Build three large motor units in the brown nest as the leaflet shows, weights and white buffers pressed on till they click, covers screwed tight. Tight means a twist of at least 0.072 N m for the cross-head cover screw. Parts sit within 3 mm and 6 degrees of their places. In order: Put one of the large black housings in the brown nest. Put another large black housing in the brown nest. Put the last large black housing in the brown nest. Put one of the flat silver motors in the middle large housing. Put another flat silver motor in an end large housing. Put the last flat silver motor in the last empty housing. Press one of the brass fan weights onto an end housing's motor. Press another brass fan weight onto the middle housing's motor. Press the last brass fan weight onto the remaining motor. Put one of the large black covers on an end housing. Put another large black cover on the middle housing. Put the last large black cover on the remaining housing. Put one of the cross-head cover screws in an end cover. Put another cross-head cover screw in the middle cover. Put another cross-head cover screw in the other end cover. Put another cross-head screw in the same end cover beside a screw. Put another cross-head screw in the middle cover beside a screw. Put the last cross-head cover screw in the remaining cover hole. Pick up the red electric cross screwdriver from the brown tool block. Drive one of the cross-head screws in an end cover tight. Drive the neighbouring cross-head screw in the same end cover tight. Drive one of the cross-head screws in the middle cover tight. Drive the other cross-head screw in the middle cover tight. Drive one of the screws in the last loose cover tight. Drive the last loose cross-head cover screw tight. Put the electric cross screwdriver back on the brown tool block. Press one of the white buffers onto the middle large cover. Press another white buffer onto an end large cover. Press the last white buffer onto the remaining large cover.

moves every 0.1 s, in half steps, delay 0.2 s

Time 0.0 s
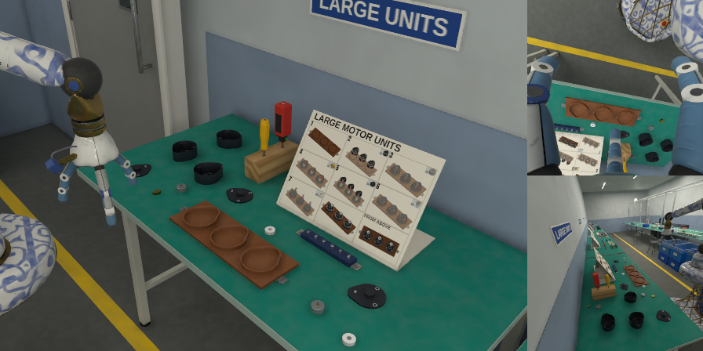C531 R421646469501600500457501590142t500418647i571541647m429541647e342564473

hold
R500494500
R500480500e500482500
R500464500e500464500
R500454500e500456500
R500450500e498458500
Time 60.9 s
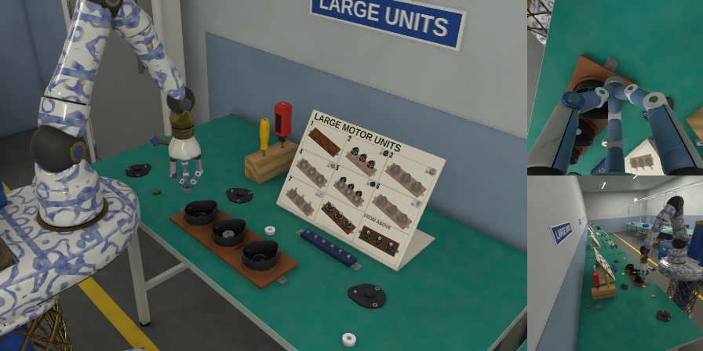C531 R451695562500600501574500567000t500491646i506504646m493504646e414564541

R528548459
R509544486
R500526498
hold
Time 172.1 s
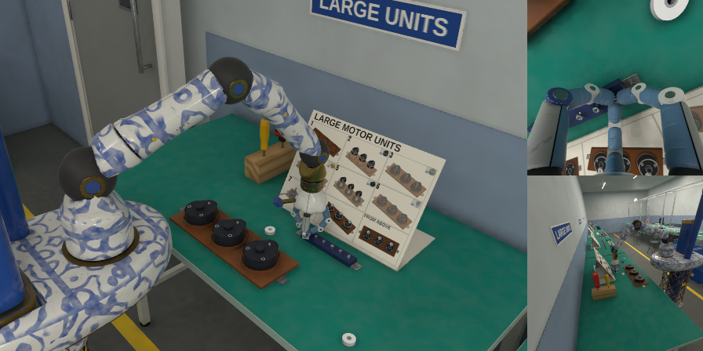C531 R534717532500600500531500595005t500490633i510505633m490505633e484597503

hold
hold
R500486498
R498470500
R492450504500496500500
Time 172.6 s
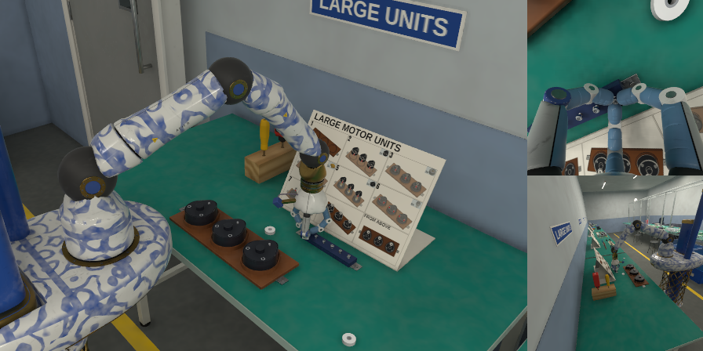C531 R534717531500600500531500595006t500489632i510506632m490506632e484597503

R480438507500490500500i500499500
R457442512500484500500
R435454519500484500500
R423470524500484500500i499500499
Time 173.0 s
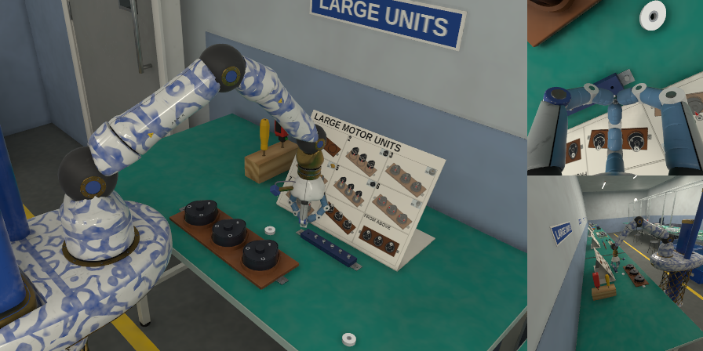C531 R531706532500600500526500597006t500489632i510506633m490506632e481590501

R419484526500484502500
R417494526498486502500
R417498526498488502500
R415498526500488500500
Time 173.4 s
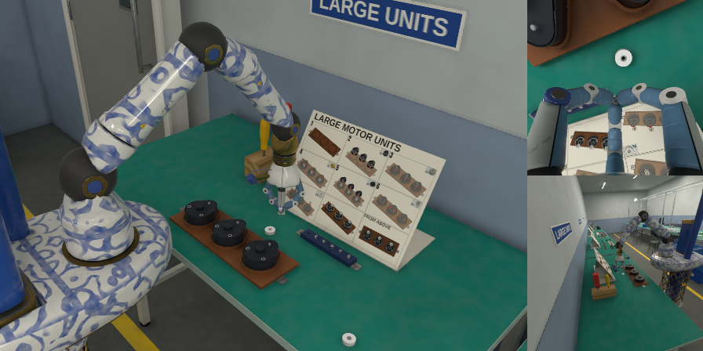C531 R515701538500600500514499599007t500489632i510506632m490506632e472579502

R417498526500486500500
R417500526500486502500m501499500
R417500526500488502500
R417500526500488502500
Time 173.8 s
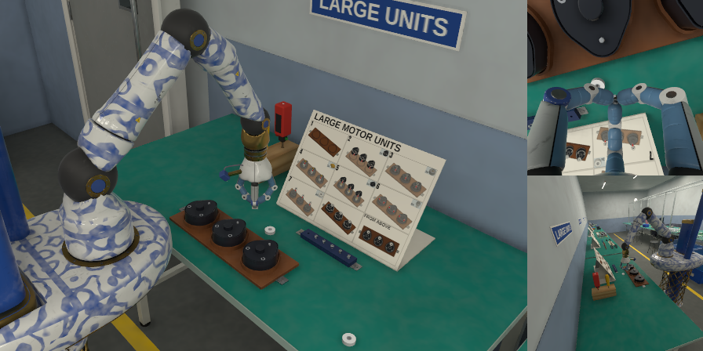C531 R499700543501600500505500600007t500489632i510506632m490506632e463574506

R415500526500486502500
R415500526500486500500
R417498526500488500500
R417498526500488502500
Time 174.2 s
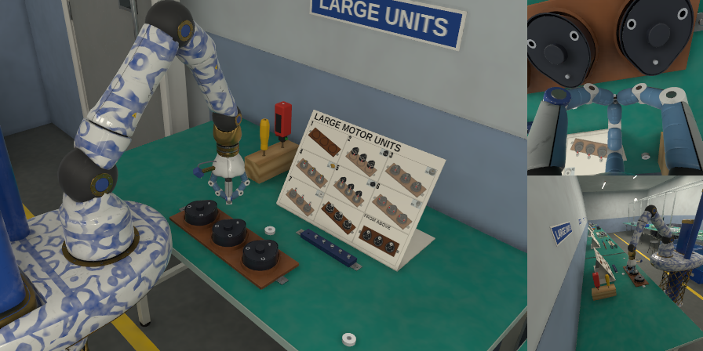C531 R478700550500600500494500600006t500489632i510506632m490505633e455571510

R419500524500488502500
R423500522500488500500
R431502523500488500500
R447506515500490502500
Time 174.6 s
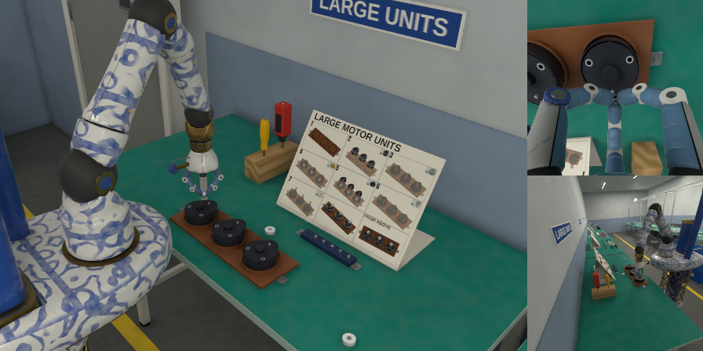C531 R460700555500600500485500599006t500489632i510506632m490505633e446568515

R468508508500494502500
R486504503
R494502502i500499500
hold
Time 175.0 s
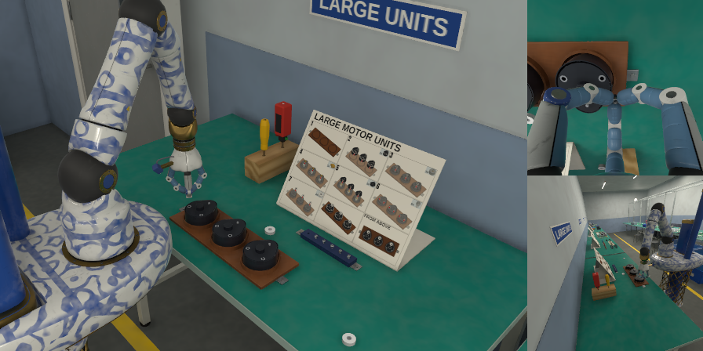C531 R450702558500600500479500598006t500489632i510506632m490505633e441569518

hold
R507508486
R509518472
R509522470
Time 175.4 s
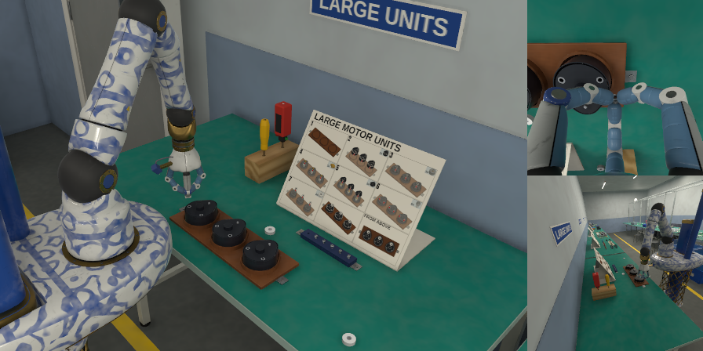C531 R450702559500600500479500598006t500489632i510506633m490505632e440569518

R505520478
R502514490
hold
R500500498
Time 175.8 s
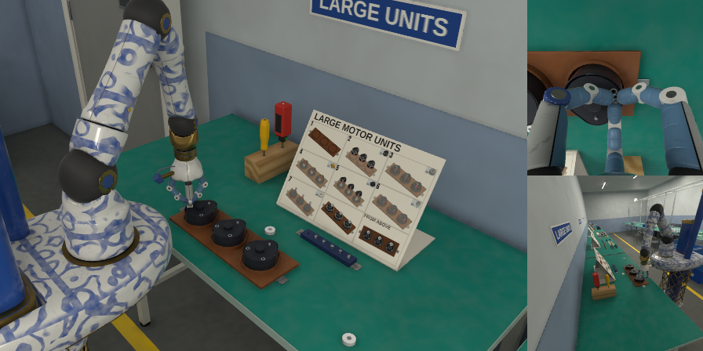C531 R451706553500600501479499598006t500489632i510506633m490505632e443570519

Ri499500499
hold
hold
R498502500
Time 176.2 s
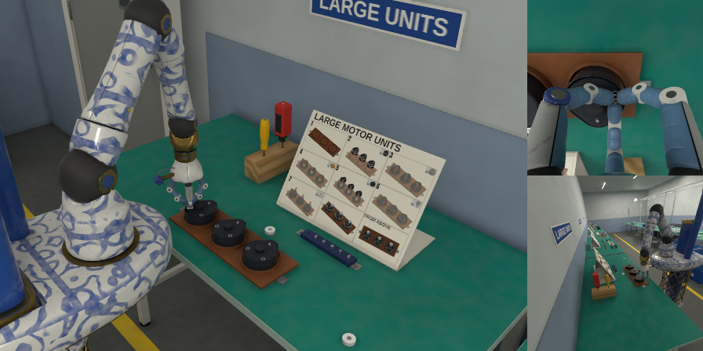C531 R451707553500600500479499598006t500489632i510506632m490505632e443570519

R498506500
R500506500
R502506500
R500504500
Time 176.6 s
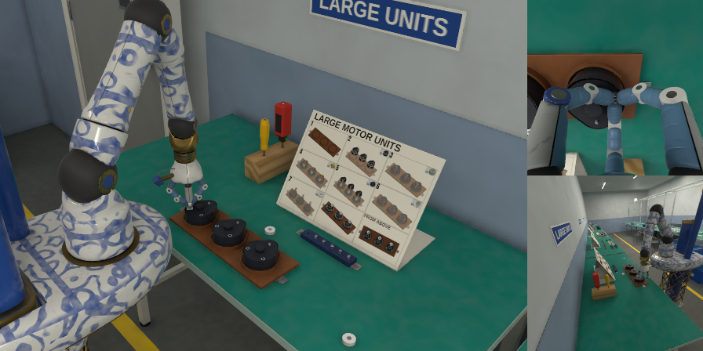C531 R451708553500600500479500598006t500489632i510506632m490505632e443571520

R500502500
hold
Rm501500499
hold
hold
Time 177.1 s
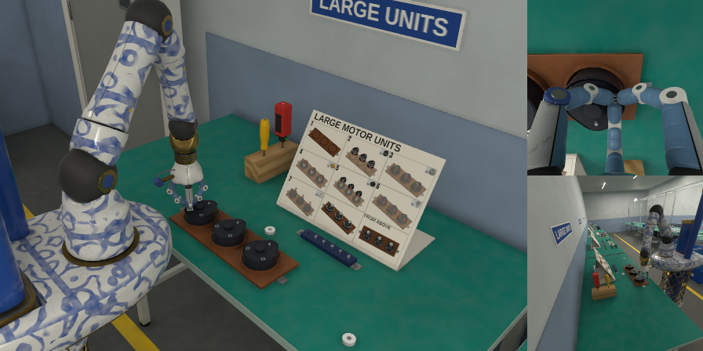C531 R451708553500600501479499598006t500489632i510506632m490505632e443571520

R500502500
R500504500
hold
Rt500499500i501500500m499500500
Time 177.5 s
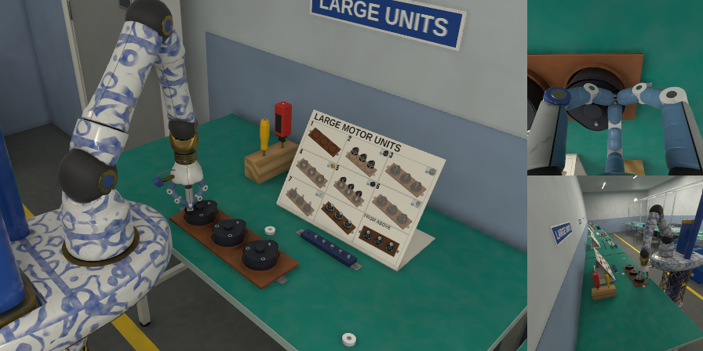C531 R451709553500600500479499598006t500489632i510506632m490505632e443572520

R500500500i502501500m498501500
Rt500498500m498501500
Rt500497500i503502500m497502500
Rt500497500
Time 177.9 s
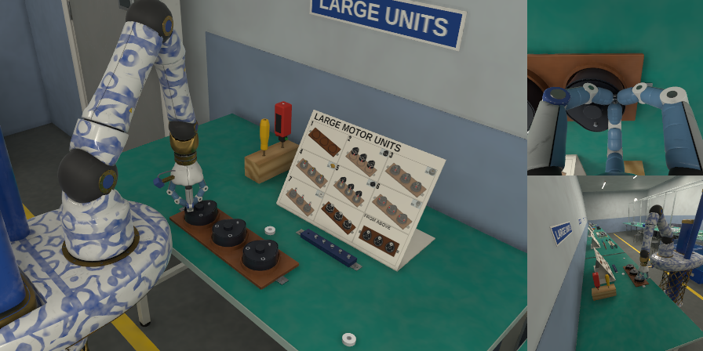C531 R451709553500600500479499598008t500488633i511506632m489506632e443572521

Rt500497500
R500496500
R502480498m499501500
R510464496500504500500
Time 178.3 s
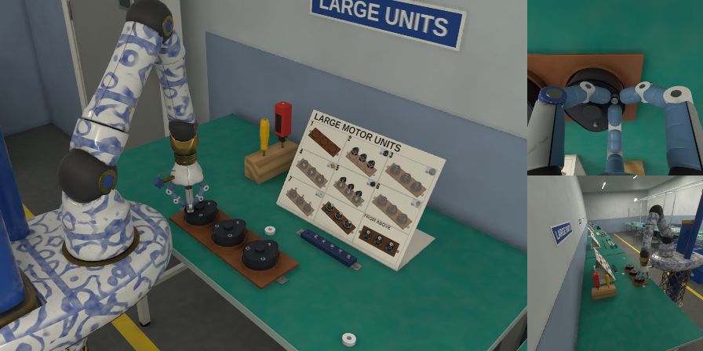C531 R451709553500600500479499598014t500485633i513508632m487507632e443572521

R545460488500510500500
R581468478500516500500i501500500
R606482469500518500500
R616494468500518500500
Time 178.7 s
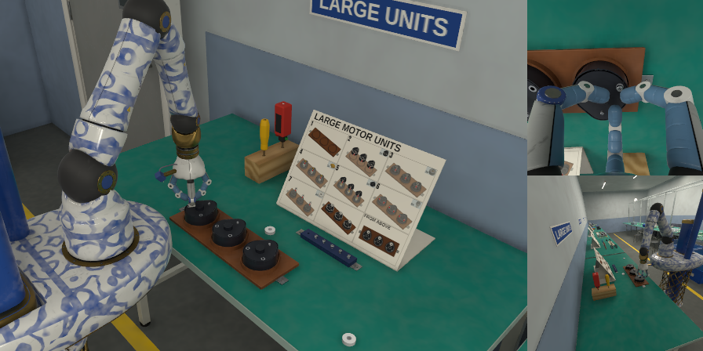C531 R455703552500600501483499598016t500484632i514508632m486508632e444568515

R620500466498518500500
R620500466498518500500
R618500466500518500500
R620500466500518498500
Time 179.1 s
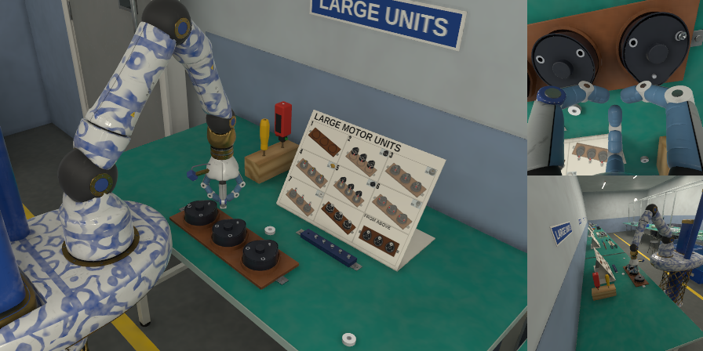C531 R480701545500600500496500600017t500483633i514508632m486508632e456569508

R620500466500516498500
R620500468500516498500
R620502468500518498500
R618506468500518498500
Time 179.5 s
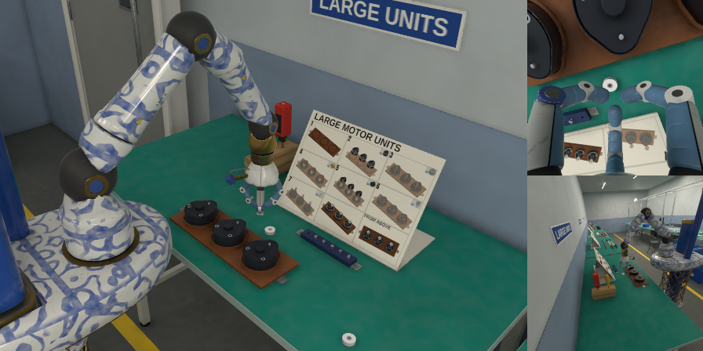C531 R505701537499600500509500600017t500483633i515508632m486508632e468575502

R610518469502518498500
R593532472502518498500
R559540483500516498500
R526538493500510498500
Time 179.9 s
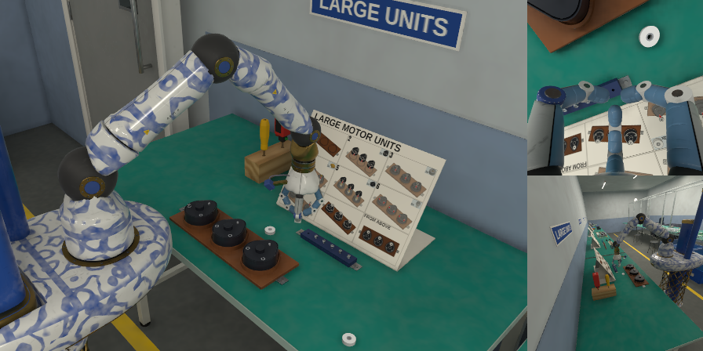C531 R528702530499600500521500598017t500483633i515508632m486508632e479585498

R508522500500504498500
R502508500
hold
hold
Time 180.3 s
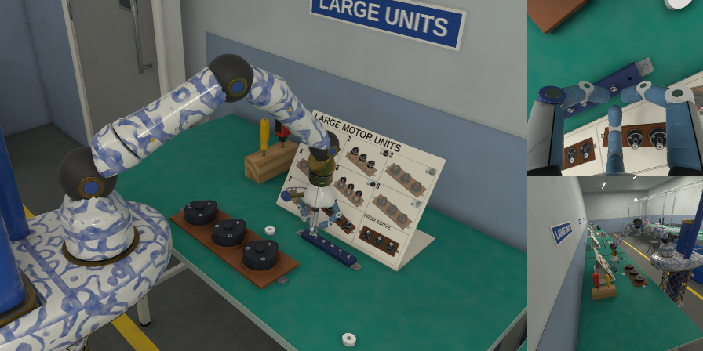C531 R539710527499600500530500595017t500483633i515508632m486508632e485594498

hold
hold
R500512498
R502526496
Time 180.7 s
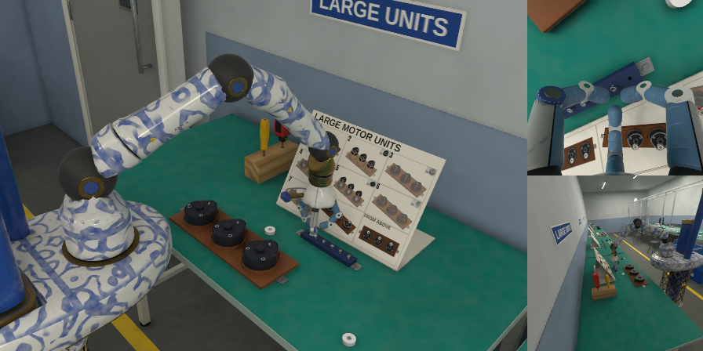C531 R539710527500600500530500595017t500483633i515508632m486508632e485594498

R502532496
R500528498
R500516500
hold
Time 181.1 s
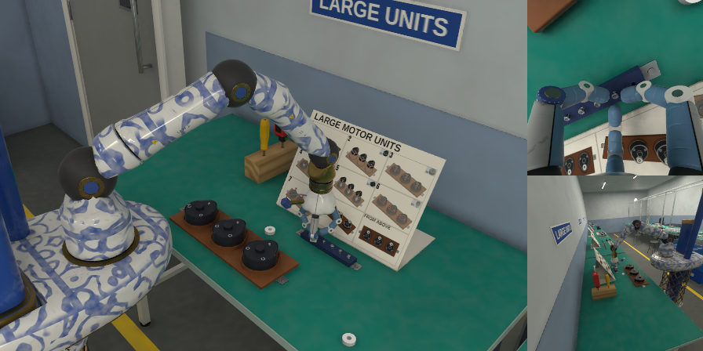C531 R539715526500600500530500595017t500483633i515508632m486508632e486597498

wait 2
R500500500
hold
R500502500
hold
R500502500t500505500i496498500m504498500
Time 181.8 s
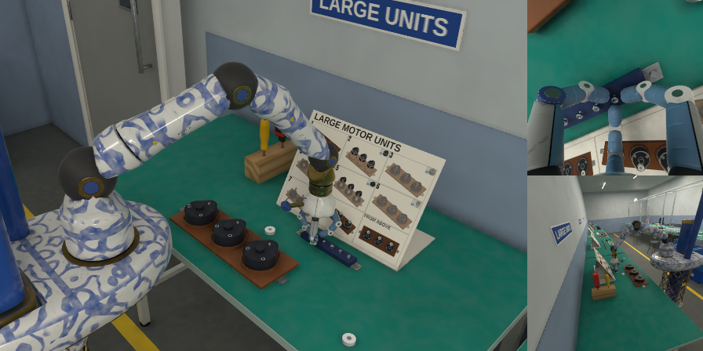C531 R539717526500600500530500595017t500483633i515508632m486508632e487598499

hold
Rt500505500i496498500m504498500
Rt500504500i496498500m504498500
Rt500504500i496498500m504498500
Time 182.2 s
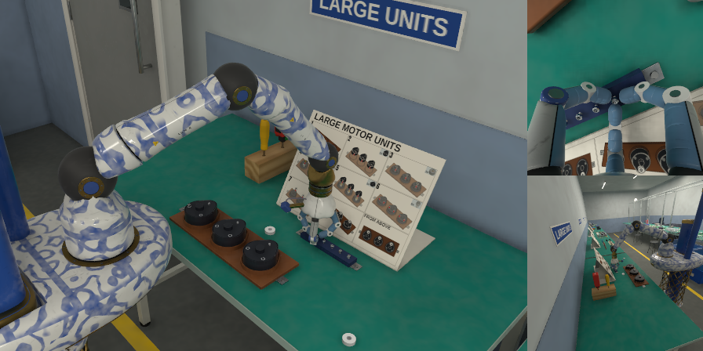C531 R539717526500600500530500595011t500487633i512507632m488507632e487598499

Rt500500499i499500500m500499500
R500502500i499500499m500499499
hold
R500502498i500500499m501500499
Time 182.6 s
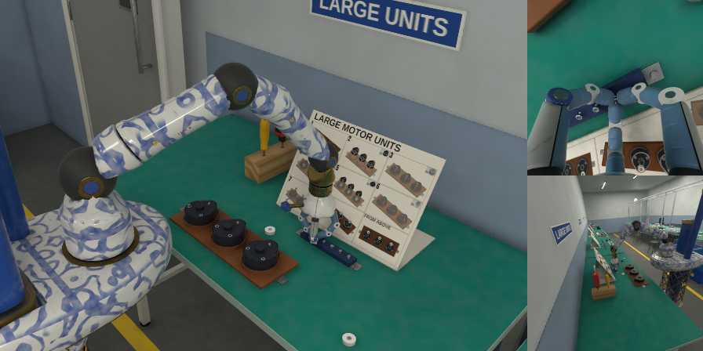C531 R539717526500600500530500595005t500490633i510505633m490506633e487598499

Rt500501500
R500502500
hold
hold
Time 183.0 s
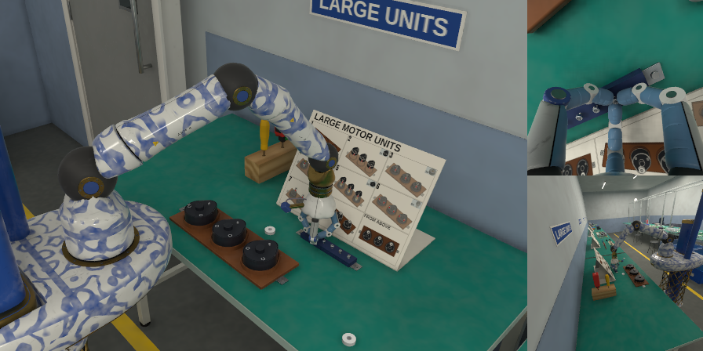C531 R539717526500600500530500595006t500489632i510506632m490506632e487599499

hold
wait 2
R498488500
R498470500
R490450502500494500500i499499500
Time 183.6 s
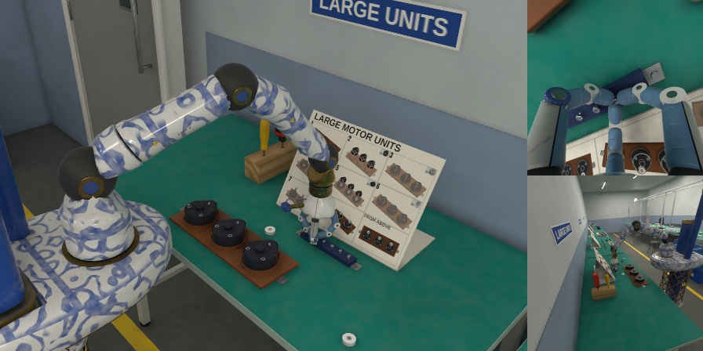C531 R539717526500600500530500595006t500489632i510506632m490506632e487599499

R478440503500488500500
R456444506500482500500
R435454509500480500500
R421470510500480502500
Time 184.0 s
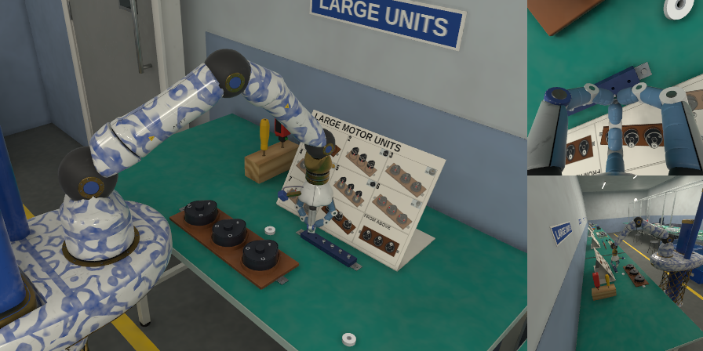C531 R536706527500600500524500597006t500489632i510505633m490506632e483591497

R415482510500482502500
R413492512498482502500
R411496512498484502500m500499500
R413498512500484502500
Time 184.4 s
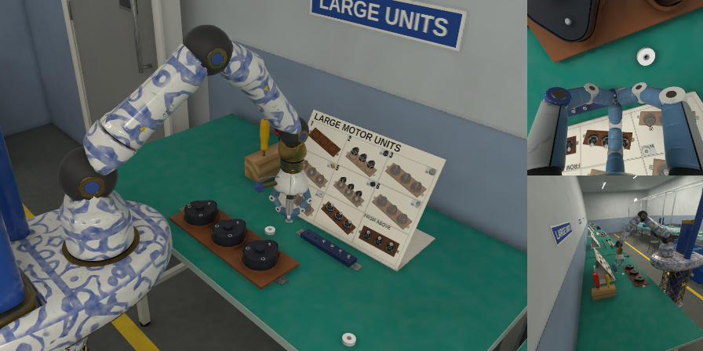C531 R521701529500600501512499599006t500489632i510505633m490506632e475579497

R413500510500484500500
R413500510500484500500
R411500512500484502500
R413500512500484502500
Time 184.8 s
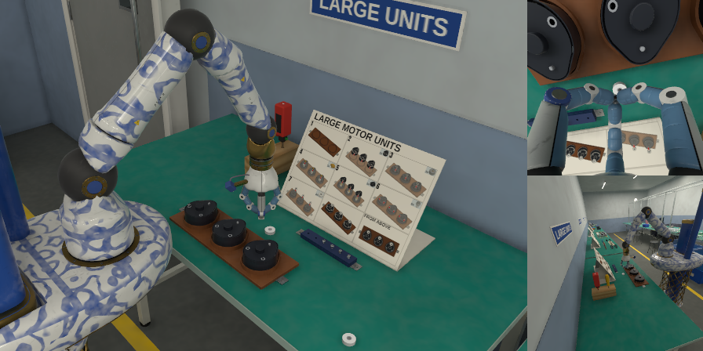C531 R500700532501600500498500600006t500489632i510505633m490506632e466572499

R413500512498484502500m501500500
R419498510498486502500
R430500509500488502500
R448504505500490502500
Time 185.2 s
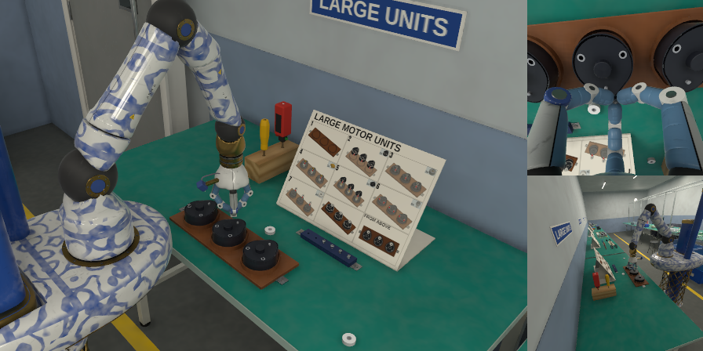C531 R483701534501600500487500599006t500489632i510505633m490506632e458567502

R466508504500492500500
R484506503
R494502500500498502500
R500500500
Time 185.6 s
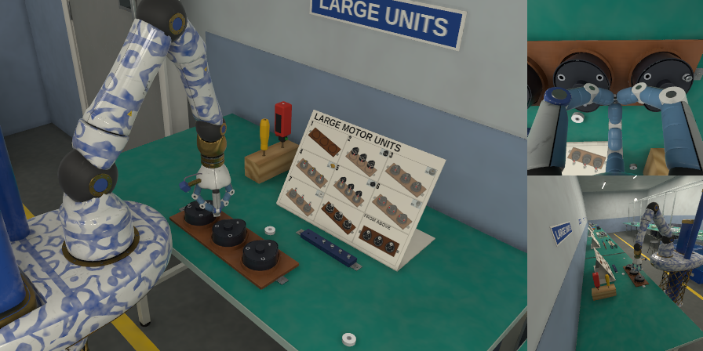C531 R471702536501600500479500598006t500489632i510505633m490506633e452566505

hold
R502500498
R504504490
R507510480m501499499
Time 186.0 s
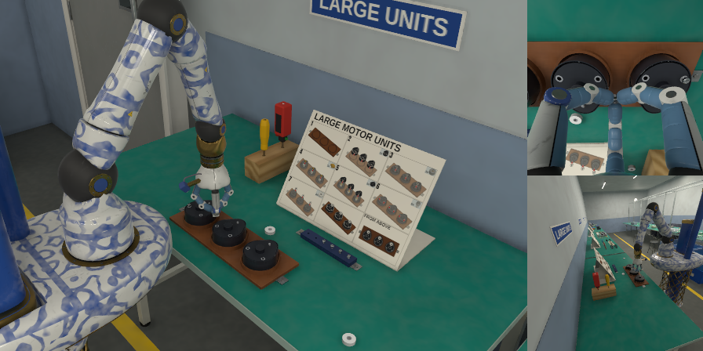C531 R470702536500600500479500598006t500489632i510505633m490506633e453566505

R507514474
R507516474
R507516480
R505514488
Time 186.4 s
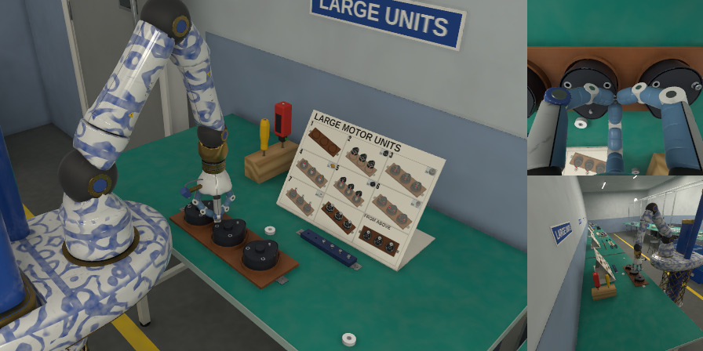C531 R472704533500600500479500598006t500489632i510505633m490506632e454567504

R502508496
hold
hold
R498502500m501500499
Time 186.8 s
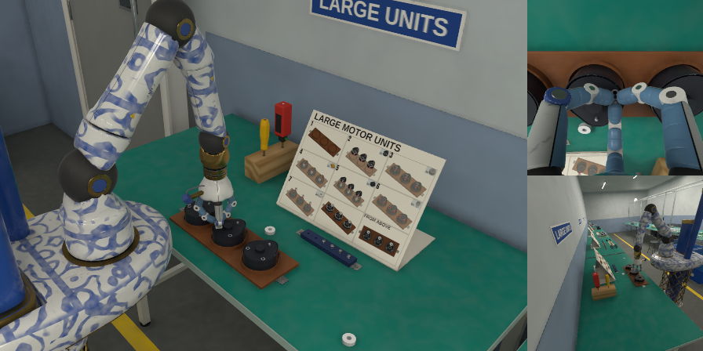C531 R473707530499600500479500598006t500489632i510505633m490506632e457568505

R498504500
R500506500
R500506500
R500506500
R500504500
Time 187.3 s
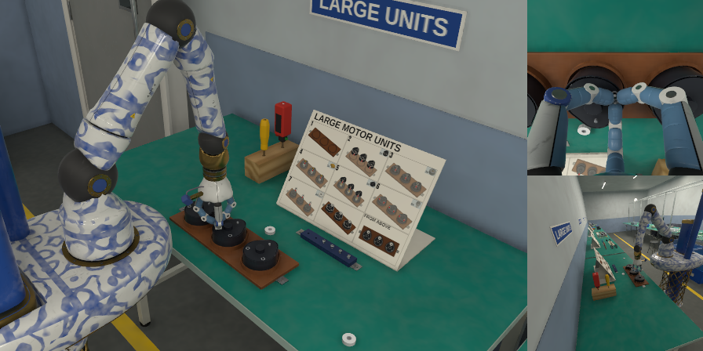C531 R472707530500600500479500598006t500489632i510505633m490506632e457569505

hold
R500500500
Rm500499500
hold
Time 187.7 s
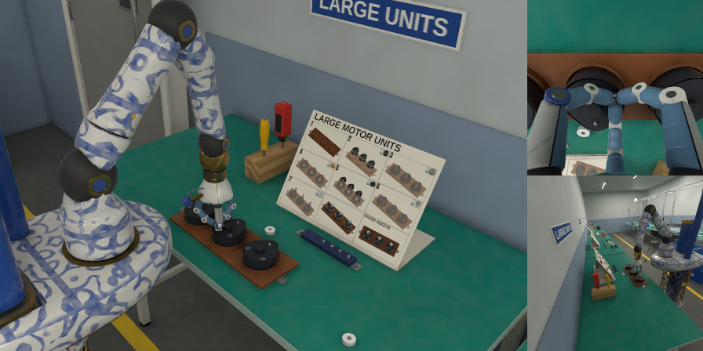C531 R472708530500600500479500598006t500489632i510505633m490506632e457569506

Ri499500499
R500502500
R500504498m501500500
Rm501500500
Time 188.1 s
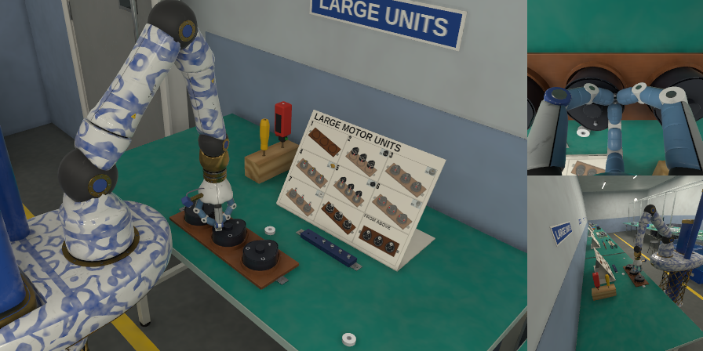C531 R472708530500600500479500598006t500489632i510506632m490505632e457569506

Rt500499500i501500501m499500500
R500500500i502500501m498501500
Rt500498500i503501501
Rt500497500i503502500m497502500
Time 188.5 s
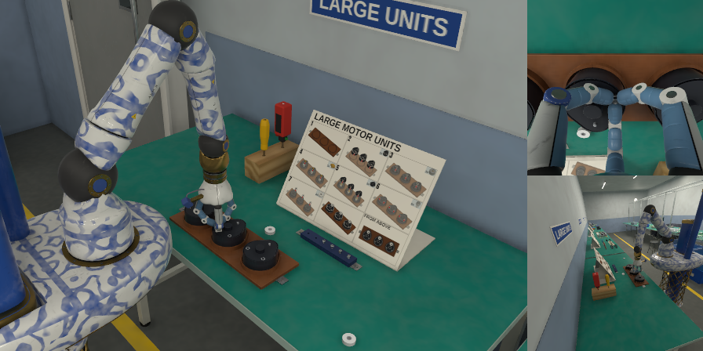C531 R472709530500600500479500598007t500488633i510506632m489506633e458570506

Rt500496500i503502500
hold
hold
hold
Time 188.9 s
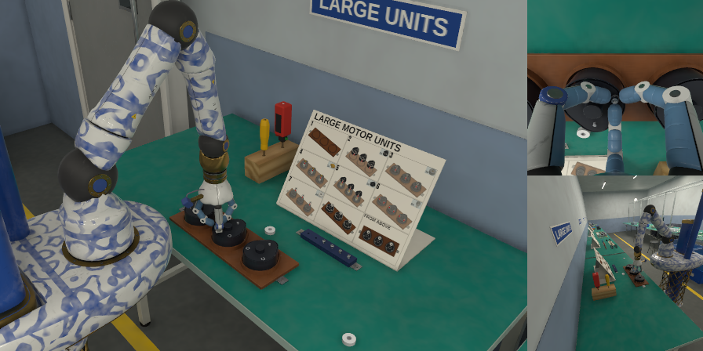C531 R472709530500600500479500598014t500485633i513507633m487507632e458570506

R500498500
R500482500500502500500
R508466498500504500500
R540460496500512500500
R574466494500518500500
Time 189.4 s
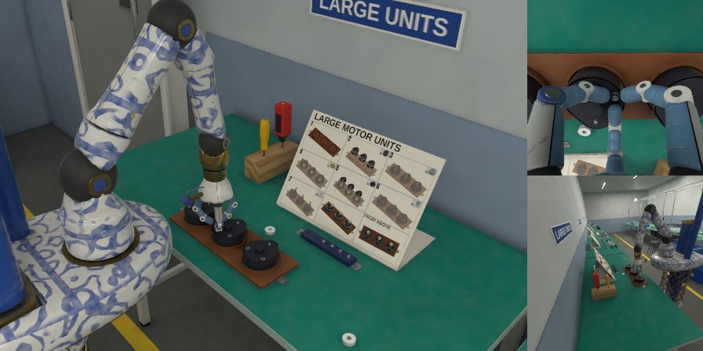C531 R473707530500600500480500598016t500484633i514508633m486508633e457569505

R601480491500520500500
R613494487500520500500
R617500488500520500500
R619500488500522500500
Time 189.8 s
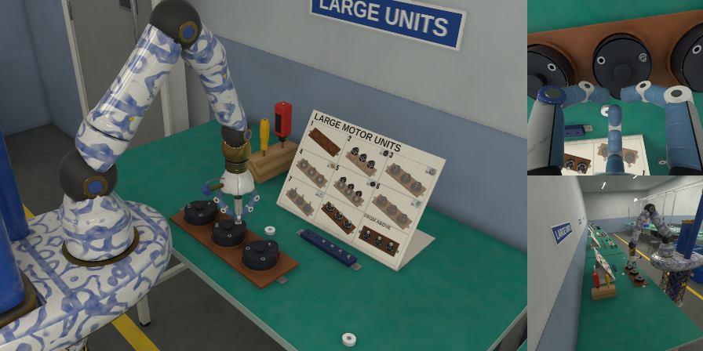C531 R490701528500600500492500600016t500484633i514508633m486508633e460567498

R619500488500520498500
R617502488500520498500
R617504488500520498500
R615506488500522498500
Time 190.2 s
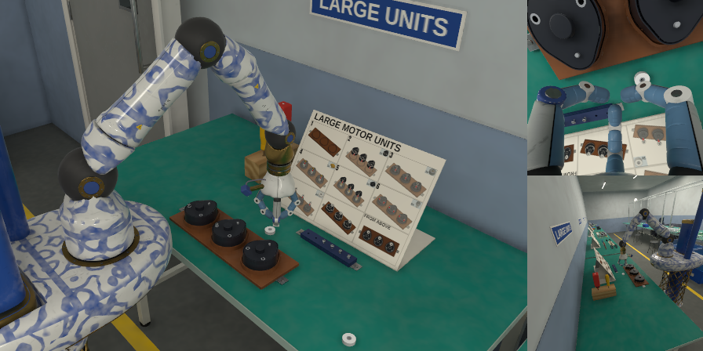C531 R515701525499600500508500600016t500484633i514508633m486508633e471575494

R605520489500522498500
R588534492500520498500
R556540495500516498500
R524536497502512496500
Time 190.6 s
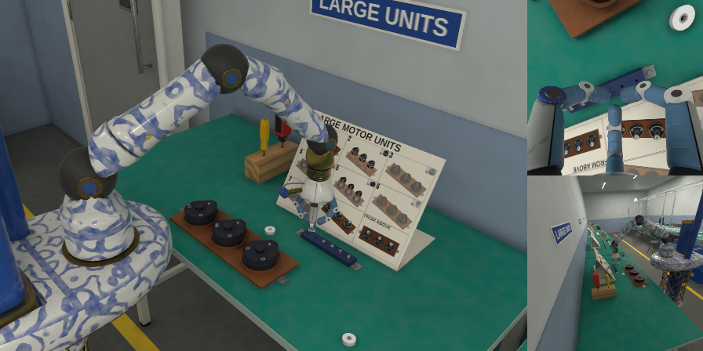C531 R539704522498600500524501597016t500484633i514508633m486508633e483587493

R506522500
hold
hold
hold
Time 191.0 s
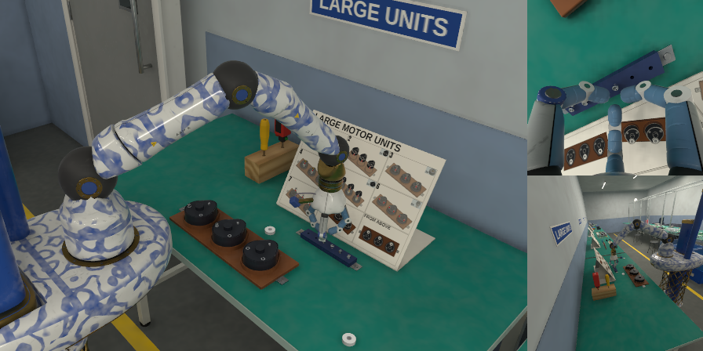C531 R544710521499600500530500595016t500484633i514508633m486508633e487596494

hold
hold
R498514500
R498526500
R500530500
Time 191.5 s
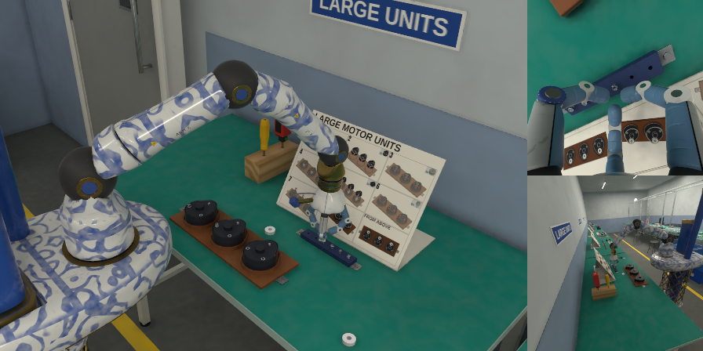C531 R544710521500600501530500595016t500484633i514508633m486508633e487596494

R500528500
R500518500
hold
hold
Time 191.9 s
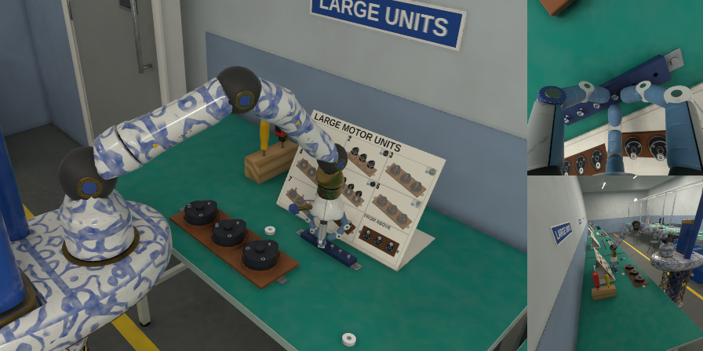C531 R544716521500600500530500595016t500484633i514508633m486508633e489599495

hold
hold
R498500498
R498502498
hold
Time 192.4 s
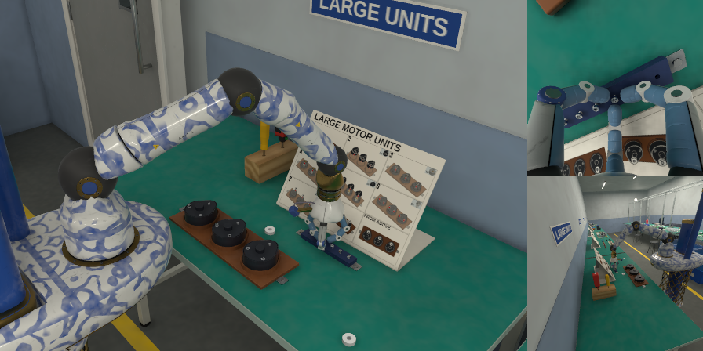C531 R544717521500600501530500595016t500484633i514508633m486508633e489600495

R500502500t500506500i495498500m504498500
hold
R500502500t500505500i495498500m504498500
Rt500505500i495497500m504498500
